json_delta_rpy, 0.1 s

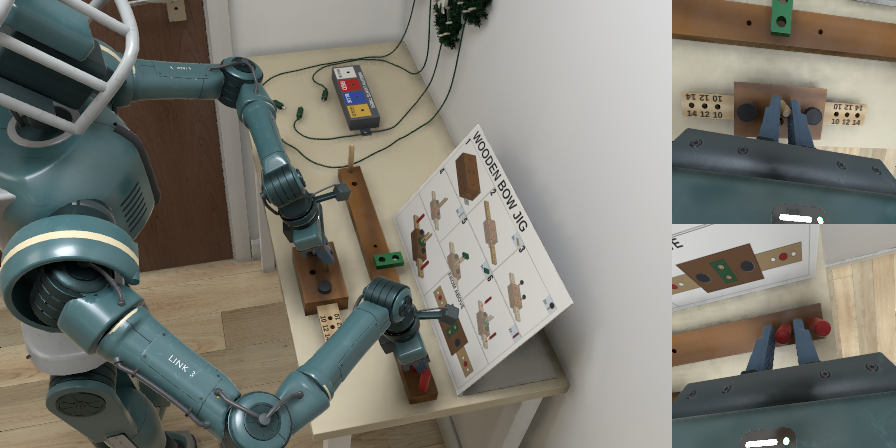R 567 -244 64, 35 -1 -94, 0 -100 1, 25. L 451 -3 94, 37 -5 -93, -14 -99 -1, 11. Base. Camera 245 -873 1185, 16 65 -75, 98 -21 3

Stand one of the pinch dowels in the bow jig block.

{"left": {"grip": 0.00}}
